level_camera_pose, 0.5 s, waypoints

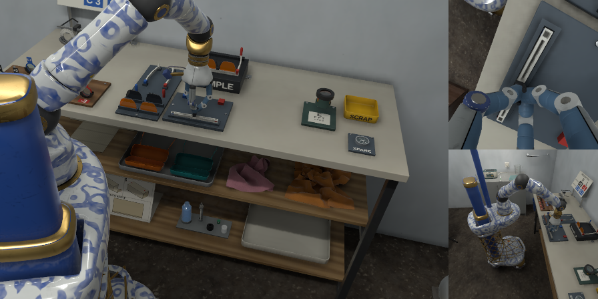R -34 749 1106, -2 99 -11, 28 11 95, 0, tips 0 -7 145, 2 3 142, -5 7 144. Base. Camera 798, 5 63 77, 100 -7 0
R492687527498599489528511595000t500500500i500500500m500500500 B500500500

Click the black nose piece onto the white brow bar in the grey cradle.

R492688527498599489533511594006t500515492i488492490m516486488
